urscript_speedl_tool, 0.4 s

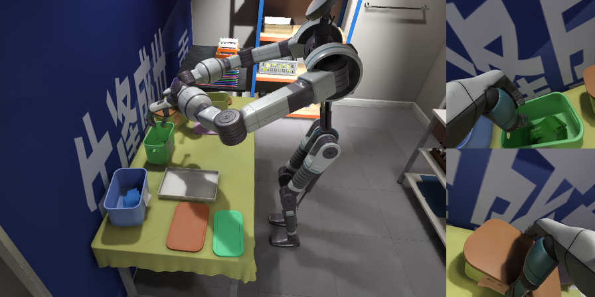R -311 988 1645, -2 100 5, -87 -4 50, 119, tips 21 -15 150, 29 137 149, 6 135 152. L -335 912 1345, -11 99 1, 99 11 10, 23, tips 21 -36 153, 30 -79 155, 6 -80 154. Base. Camera 1125, 2 63 78, 100 -2 0

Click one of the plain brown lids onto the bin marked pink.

speedl(in_tool([-0.003, 0.001, -0.036, 0.00, 0.00, 0.00]), a=5) # right
rq_move(6) # right
set_thumb([0.000, 0.000, 0.000]) # right
set_index([0.000, 0.000, 0.000]) # right
set_middle([0.000, 0.000, 0.000]) # right
speedl(in_tool([0.000, 0.000, 0.000, 0.00, 0.00, 0.00]), a=5) # left
rq_move(207) # left
set_thumb([0.000, 0.000, 0.000]) # left
set_index([0.000, 0.000, 0.000]) # left
set_middle([0.000, 0.000, 0.000]) # left
set_base([0.000, 0.000, 0.000])
